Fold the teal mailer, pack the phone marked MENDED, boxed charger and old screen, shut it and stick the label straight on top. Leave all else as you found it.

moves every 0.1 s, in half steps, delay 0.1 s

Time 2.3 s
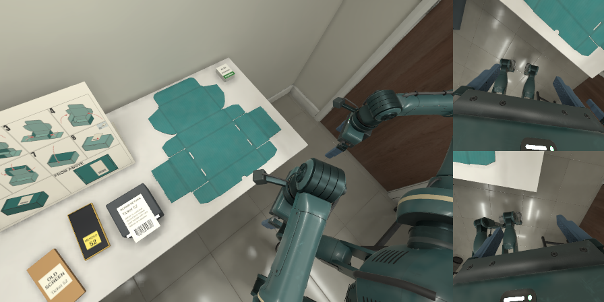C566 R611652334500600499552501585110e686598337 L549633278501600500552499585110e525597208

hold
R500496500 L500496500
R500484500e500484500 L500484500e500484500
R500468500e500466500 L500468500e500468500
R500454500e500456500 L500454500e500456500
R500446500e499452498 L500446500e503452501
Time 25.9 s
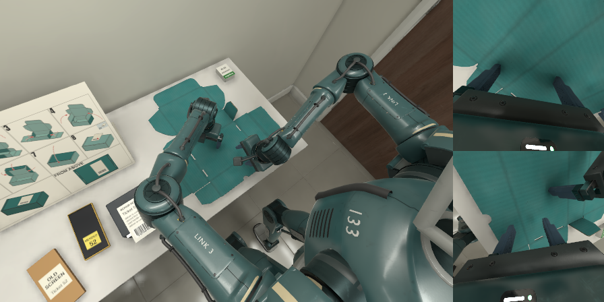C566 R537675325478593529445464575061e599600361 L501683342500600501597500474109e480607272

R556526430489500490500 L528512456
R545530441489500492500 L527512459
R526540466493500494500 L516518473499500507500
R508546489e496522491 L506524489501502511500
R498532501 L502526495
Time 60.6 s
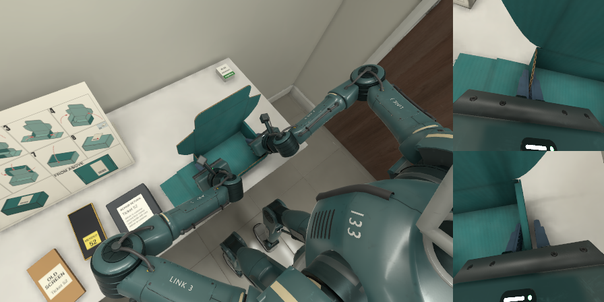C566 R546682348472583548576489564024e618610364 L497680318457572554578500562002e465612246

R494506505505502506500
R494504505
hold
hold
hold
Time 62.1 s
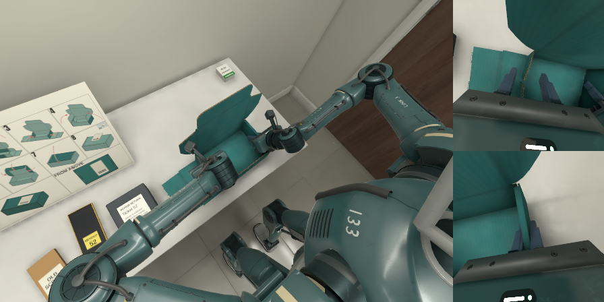C566 R546681349463582545577500563009e624609364 L501662312484591538579489560052e460597237

R540500534 L479540465477502469500
R539500531 L469552471478502468500
R532500527 L468560473479504470500
R525502521 L472560478482504475500e501512493
R514510511 L484558485490502487500
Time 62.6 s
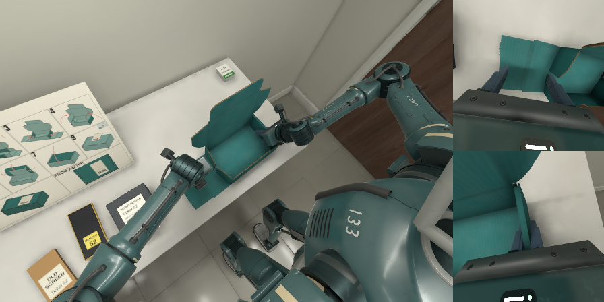C566 R555681357463582545577500563009e637606365 L496672304512597520576478561080e459599226

R506516504 L493552494
R501518502 L499534498
L501512502500500500500
hold
hold
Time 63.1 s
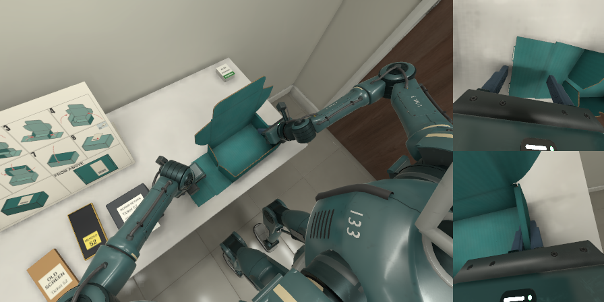C566 R556681358464582545577500563009e639606364 L494681301518597515575477562080e459602227

hold
R503518501496500506500 L504502500
R503516501493500510500e516502497 L509500500
R503516501494500507500 L518498505
L520494510500500500488
R500518500502500499500 L514486511497500504500
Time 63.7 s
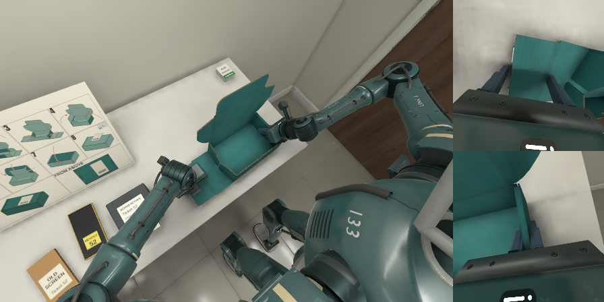C566 R556681358460582542577505563009e641605364 L496681302518597515575477562080e459602228

R500518500505500496500 L506476508494500507475
R499518498505500496500 L516468515493502508500
R498518496503500496500 L522466518490502511479
L524470522489500514500
L525474521489500514480
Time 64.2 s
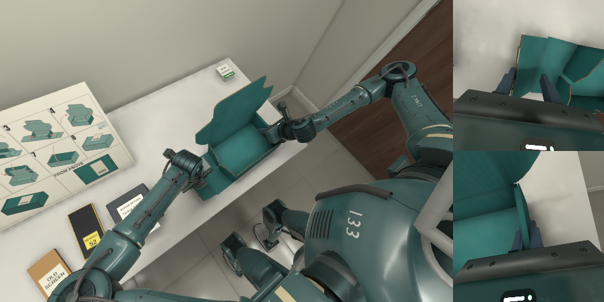C566 R557681359464582545578500563009e639605365 L498675303510599508577487563046e460599234

L524470522490500511500
L523464520492500511480
L519460518491500509500e511470541
L515460513493500508483
L506468508
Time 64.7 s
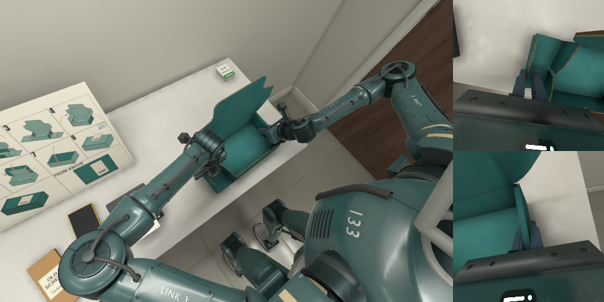C566 R557681359464582545578499563009e639605365 L504666308499600499577501563012e463594248

L499478503
L498490501500502500500
hold
hold
hold
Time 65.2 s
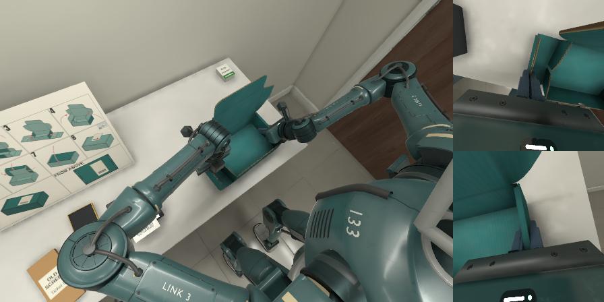C566 R557681359463582545578500563009e639605365 L505661308497600498578504563002e463591249

L506492508494500507500
L513484514489500514500
L519480518486500518500
L520482519487500515500
L526480523492500511500
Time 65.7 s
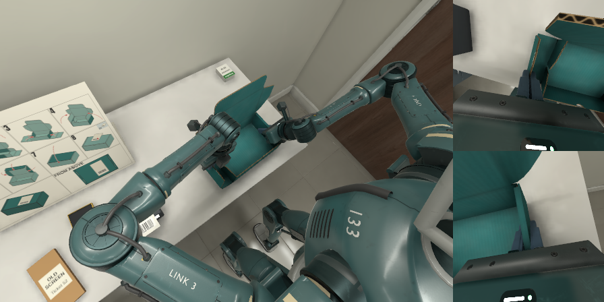C566 R557681359464582545578500563009e639605365 L507658311489599491577514563002e467589257

L532478527496500506500
L537480531
L537484531500500500516
L524492522
L509498509
